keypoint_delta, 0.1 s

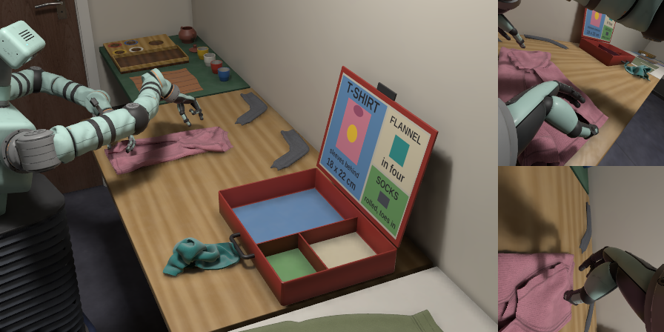R -209 1029 2050, 39 86 -33, 66 -1 75, 29, tips 13 10 104, 13 68 105, 5 37 62. L -451 1046 1895, -6 50 -86, -99 -17 -3, 46, tips 12 -10 105, 18 -68 106, 4 -69 105. Base. Camera 1882, -1 51 86, 100 2 0

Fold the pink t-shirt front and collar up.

R519479476480512516479511505t500500500i500500500m500500500 L500469503500531517509529523t500500500i500500500m500499500 B500500500
